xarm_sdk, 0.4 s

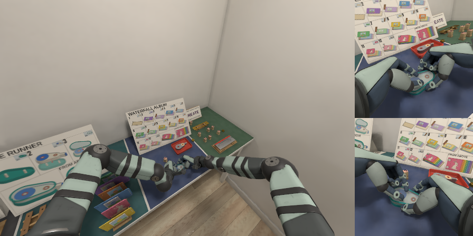R 516 10 20, -30 63 -71, 88 47 4, 25, tips 12 10 105, 12 58 106, 5 37 53, -8 36 48. L 502 24 32, 30 -50 -81, -87 -50 -1, 6, tips 13 -26 105, 13 -51 106, 5 -37 62, -8 -34 56. Base. Camera 139 4 708, 78 4 -63, 5 -100 0
right.set_servo_cartesian([515.8, 9.9, 19.7, 176.8, -44.4, 120.4])
right.set_gripper_position(267)
right.move_thumb(12.4, 9.9, 104.7)
right.move_index(12.0, 58.2, 105.7)
right.move_middle(5.5, 37.4, 53.1)
right.move_ring(-8.5, 36.0, 47.7)
left.set_servo_cartesian([502.0, 24.5, 31.6, -179.0, -36.0, -60.5])
left.set_gripper_position(59)
left.move_thumb(13.5, -26.0, 104.5)
left.move_index(13.1, -51.5, 105.5)
left.move_middle(5.4, -36.8, 62.5)
left.move_ring(-8.4, -33.8, 55.6)
base.move(0.0, 0.0, 0.0)

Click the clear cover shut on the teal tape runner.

right.set_servo_cartesian([516.0, 10.4, 19.7, 176.8, -44.5, 120.5])
right.set_gripper_position(101)
right.move_thumb(13.0, 23.5, 103.1)
right.move_index(15.0, 42.2, 101.2)
right.move_middle(5.5, 37.4, 53.2)
right.move_ring(-8.5, 36.0, 46.6)
left.set_servo_cartesian([501.6, 25.0, 16.9, -179.1, -35.4, -60.6])
left.move_thumb(12.5, -26.3, 104.5)
left.move_index(12.7, -52.5, 105.6)
left.move_middle(4.6, -36.8, 62.6)
left.move_ring(-8.4, -34.2, 56.0)
base.move(0.0, -0.1, 0.0)
